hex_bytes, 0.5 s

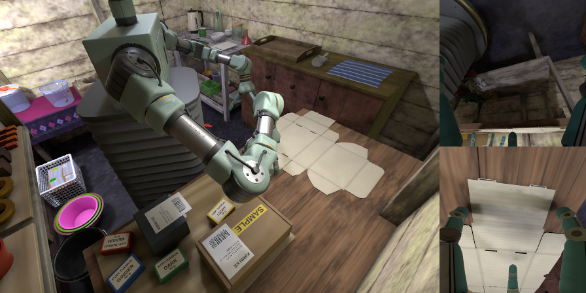R 145 591 576, 7 99 7, -29 -5 95, 142, tips 0 -87 144, 75 43 144, -74 43 144. L 127 650 997, 14 90 -41, 67 22 71, 142, tips 0 109 127, 95 -55 129, -95 -55 129. Base. Camera 1435, -4 68 73, 100 6 0

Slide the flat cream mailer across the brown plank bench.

83282E8847D881E66D000800800800800800800800800800800800800800800800000800800800800800800800800800800800800
